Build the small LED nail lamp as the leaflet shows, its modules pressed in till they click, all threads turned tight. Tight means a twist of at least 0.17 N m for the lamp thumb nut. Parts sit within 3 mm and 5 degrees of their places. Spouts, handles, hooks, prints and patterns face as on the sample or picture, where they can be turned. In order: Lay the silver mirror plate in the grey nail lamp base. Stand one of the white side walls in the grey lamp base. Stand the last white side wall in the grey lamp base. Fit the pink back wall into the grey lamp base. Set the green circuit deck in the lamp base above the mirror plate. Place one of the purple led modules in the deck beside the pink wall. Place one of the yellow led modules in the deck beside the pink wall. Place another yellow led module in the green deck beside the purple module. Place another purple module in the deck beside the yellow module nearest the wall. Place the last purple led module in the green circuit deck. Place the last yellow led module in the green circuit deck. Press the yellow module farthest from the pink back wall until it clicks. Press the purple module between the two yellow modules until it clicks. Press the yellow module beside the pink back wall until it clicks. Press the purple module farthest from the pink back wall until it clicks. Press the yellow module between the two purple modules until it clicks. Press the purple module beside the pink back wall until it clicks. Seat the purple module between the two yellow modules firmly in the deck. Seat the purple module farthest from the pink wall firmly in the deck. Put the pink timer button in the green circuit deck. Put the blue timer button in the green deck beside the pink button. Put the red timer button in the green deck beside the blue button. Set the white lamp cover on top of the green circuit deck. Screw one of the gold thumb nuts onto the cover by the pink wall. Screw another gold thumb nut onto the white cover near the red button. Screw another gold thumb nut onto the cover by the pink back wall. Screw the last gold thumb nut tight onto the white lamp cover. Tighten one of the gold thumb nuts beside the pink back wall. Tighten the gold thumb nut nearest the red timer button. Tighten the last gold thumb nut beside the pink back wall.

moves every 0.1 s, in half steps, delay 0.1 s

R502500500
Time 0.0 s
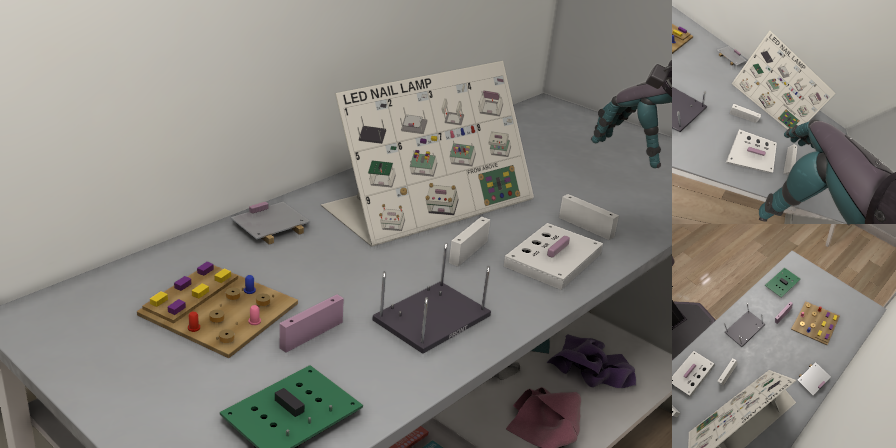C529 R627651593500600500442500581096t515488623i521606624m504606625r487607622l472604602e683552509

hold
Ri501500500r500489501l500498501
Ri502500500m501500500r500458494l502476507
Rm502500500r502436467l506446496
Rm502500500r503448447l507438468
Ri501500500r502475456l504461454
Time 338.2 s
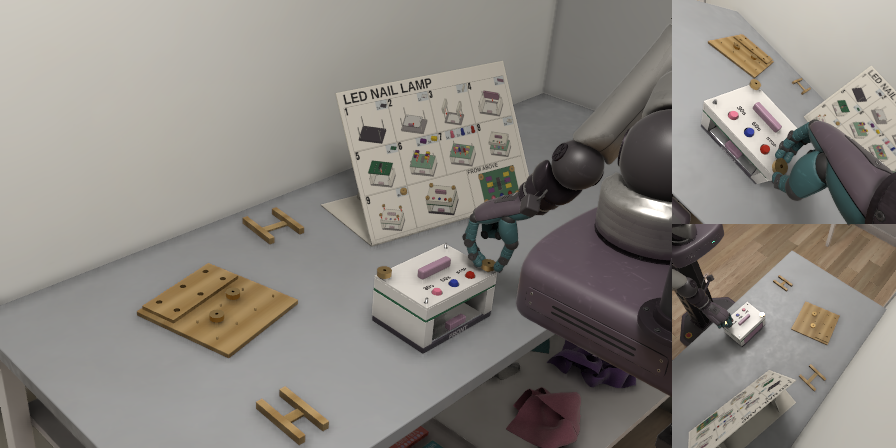C529 R571694569498600499423499564018t513528624i523560624m506562625r490540560l479540554e643570559

R504500497501650496500l500501498
R503500495499650496500t504514496e407580566
R503500495499650496500r499501499
R501500496499650496500l500501499e424588546
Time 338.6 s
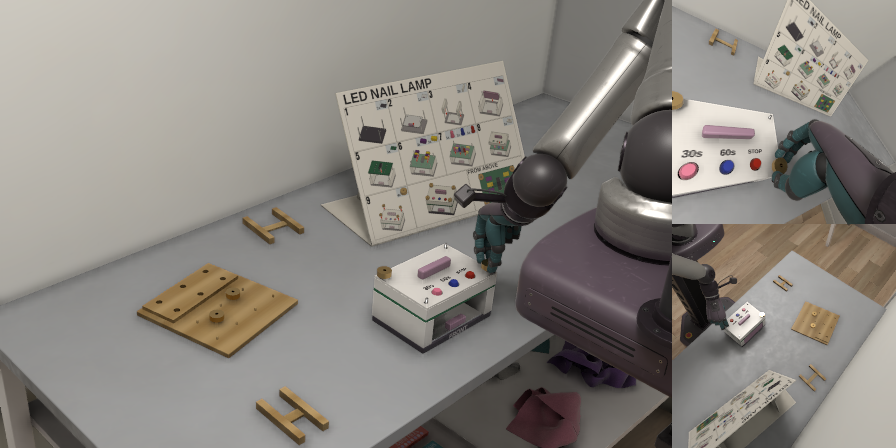C529 R571694570498600500496500600018t514529624i524561625m506562625r490541557l479541552e628578570

R501500496499648496500i499496498r499501499
R499500496500634498500e462576526
R499498496500618498500
R499498496500594498500
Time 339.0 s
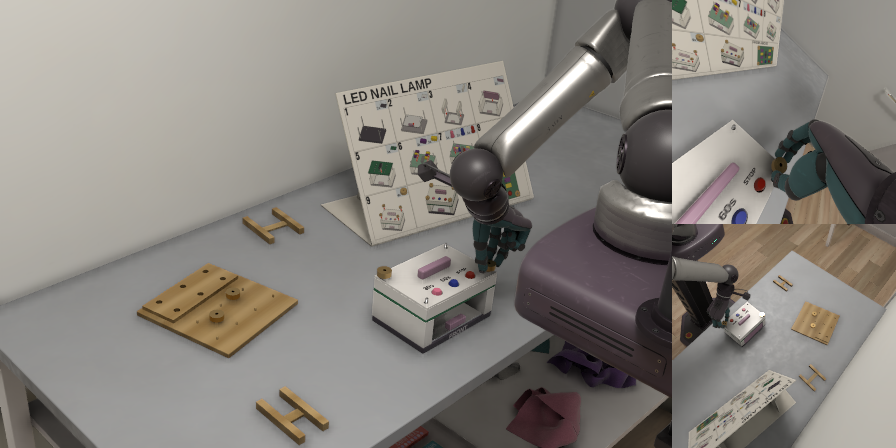C529 R572694570500600501569500572018t515529624i523561625m506562625r490542556l478542551e618590576

R499498496498572500500
R499500496498544500500e503524504
hold
hold
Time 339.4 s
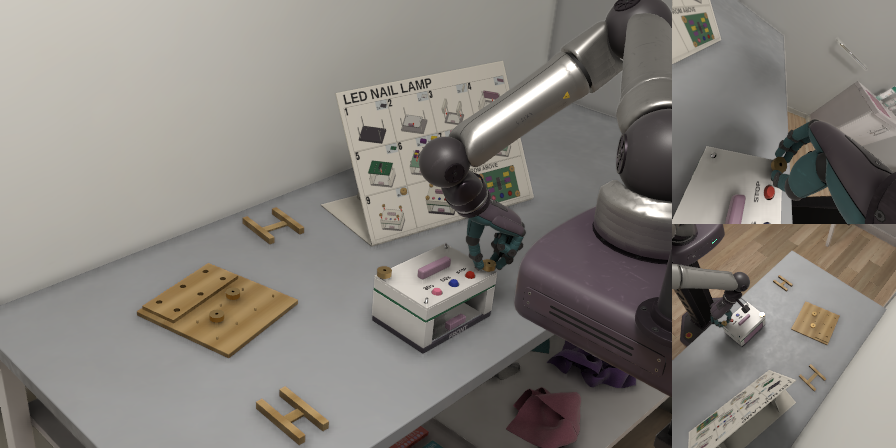C529 R572694569500600500594500535018t516529624i524562625m506562625r490542556l478542551e617596578

hold
hold
R499496496t501506498i500498499m500498499
R499492496500494500500t500499500i500499500m500499500
R499492496500454500500t500498500i500502500m500502500
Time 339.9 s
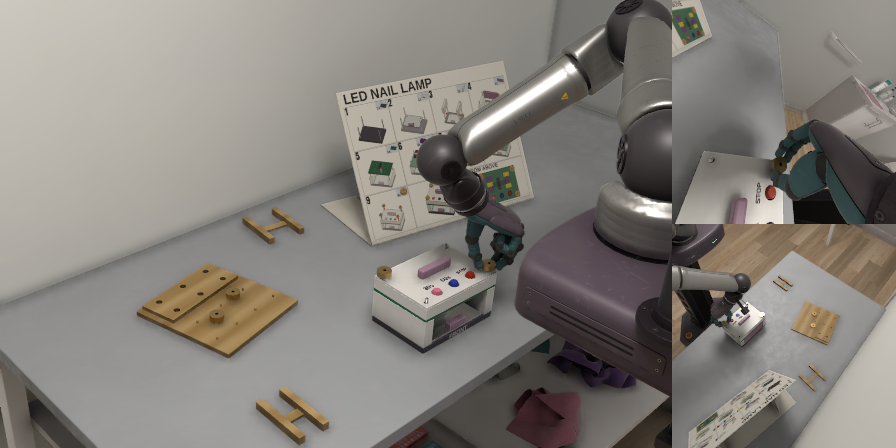C529 R572694569500600500595500532018t516529624i524562625m506562625r490542556l478542551e618597578

R500494498500410502500t500497500i500503500m500503500e506456491
R500496498500374502500
R502498498500358500500e532430477
R501496496500352500500i500501500m500502500r500499502l500499501
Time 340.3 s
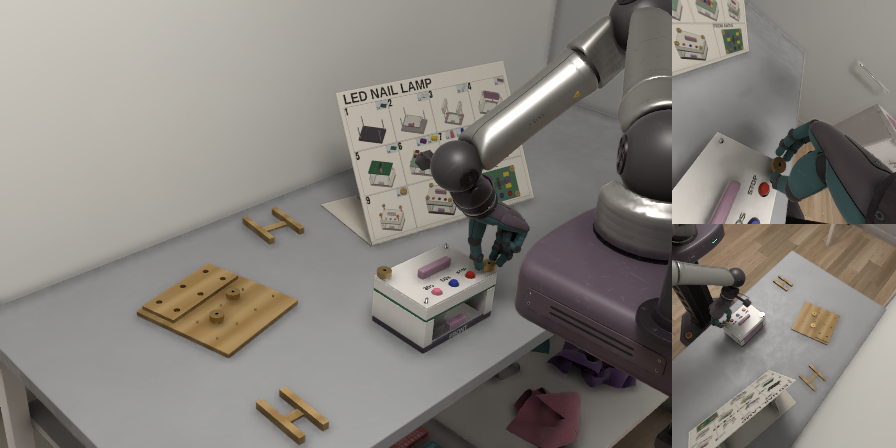C529 R571694569500600500576500565024t516526624i524565625m506565625r490542556l478542551e618592577

R501498496500350500500t499500500i500502500m500502500r500498506l501498505e567420458
R499496496500350500500m500502500l500498504
R501498496502348500500l501498504e591420437
R501498494502348500500r500500502l501498503
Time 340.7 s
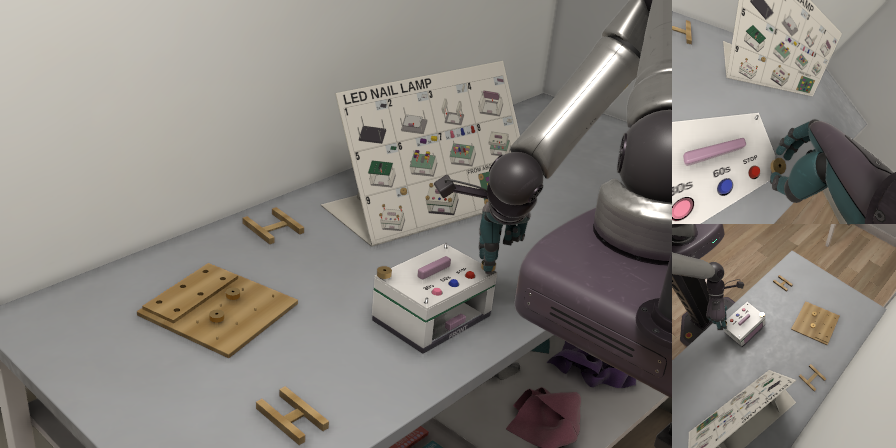C529 R571694570500600500505500600026t516526624i524567625m506567625r490540561l478540555e627579571

R503498493500348500500r500500502l501499503e596446430
R505498495500348500500t500500501
R507500496500350500500r500500502
R510500498500350500500r500500502l500501501
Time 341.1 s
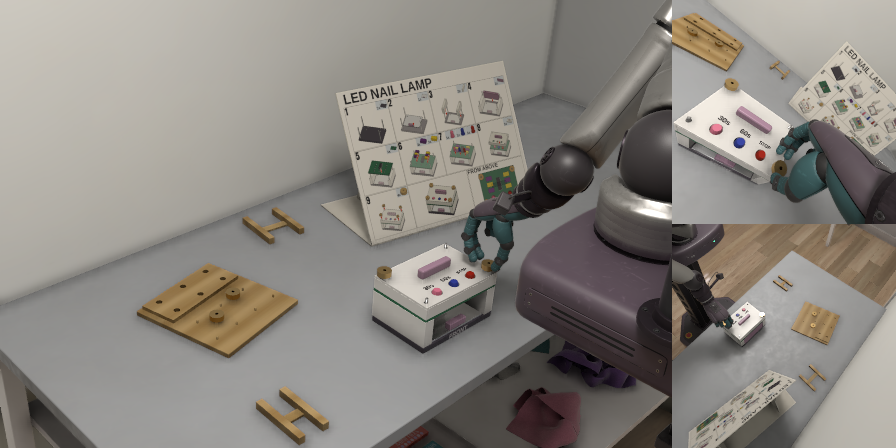C529 R570693569500600500429500570027t515525624i524567625m506568625r490540563l479538558e640568560

R512502500502350498500t499501500e587570478
R513500504502350498500e561586500
R509500506500358500500i500497500m500496500r500500501l500500501e525586522
R506502507498396500500t500501500e505564525
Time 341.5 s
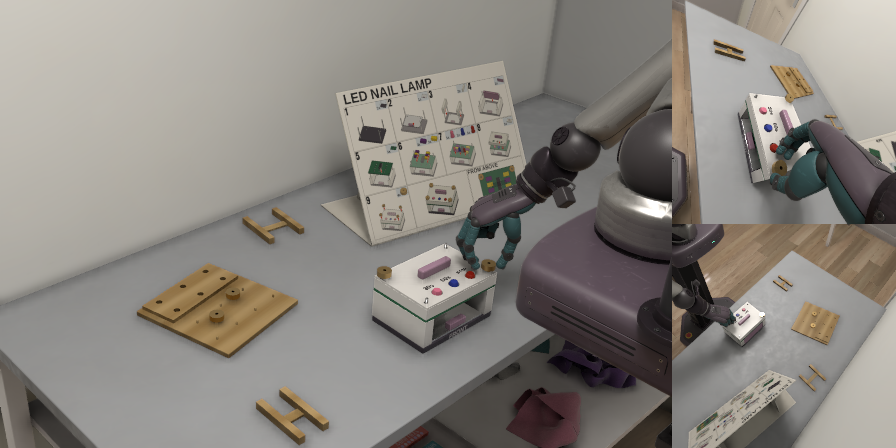C529 R571694568501600501400501494027t515525625i524567625m506568625r490540565l478539559e654576556

R501506506i500497501m500496501
Ri500497500m500496500
R500502500500500500500t500503499i500501500m500499499
R500500498500544500500t501507498i499499499m500498498r500500499l501500499
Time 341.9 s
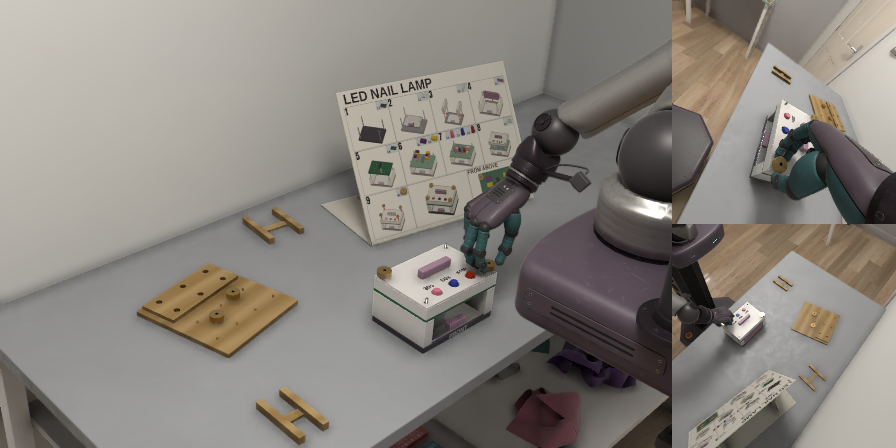C529 R572694569500600500412500452023t515526625i524565625m506564626r490540566l478539560e654584559

R499500496500592500500t501512497i499497499m500496498r500500497l501500497
R499500496500626500500t501509498i499497499
R499498494500644502500r500500497
R497496496500650502500t502510498i500497500m499496499r500500497l501501497
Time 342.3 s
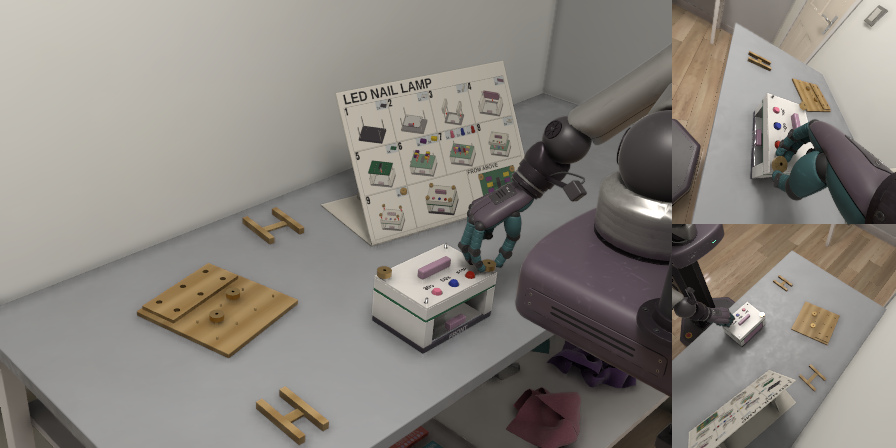C529 R571695569501600500403501477019t514529624i523563625m507563624r490540564l479539558e655579556

R500496498500652502500t503512497i500497499e408448529
R500498498502652500500t504513497r500500497
R502498500502652498500t505514496r500501497l500500498e402518561
R504500499501652496500l500500498
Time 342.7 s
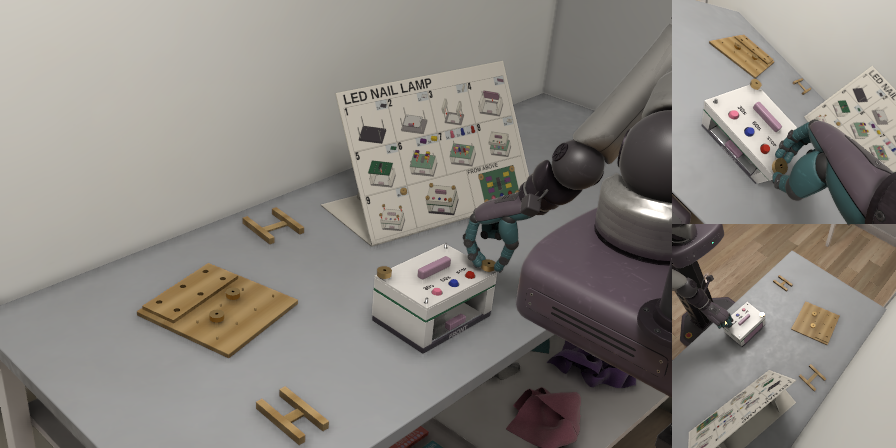C529 R571694569498600499423499563018t513528624i523561624m506562625r490540561l479540554e643569559

R505500497501652496500r500501497l500500498e404568570
R503500495501650496500l500501498
R503498495501650496500r500501498e413586556
R501498496499650496500i499498500
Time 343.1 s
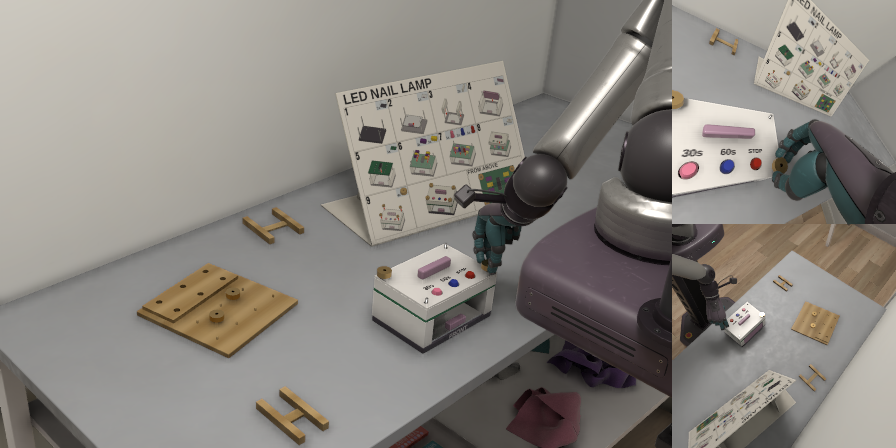C529 R571695570498600500495500600018t514529624i524561624m506562625r490541557l479540552e628578570

R501498496500648498500r500501499l500501499e448582535
R499498496500636498500i499497499r500502499
R499498496500620498500
R499498496500594498500t503513497i499495499m500495498e492548512
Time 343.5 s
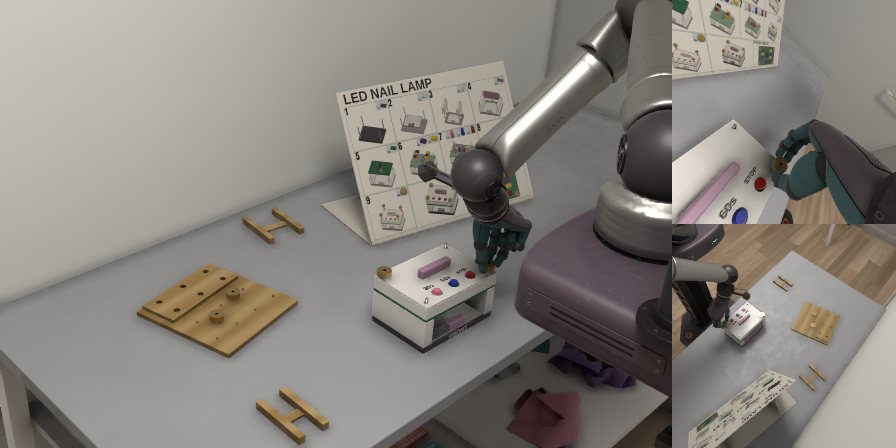C529 R571695570499600501569500573018t515529624i523562624m506562625r490542556l478542551e618590576

R499498496498572498500
R501498496498544500500
R502498498500524500500
Rt502508498i500496499m500497499
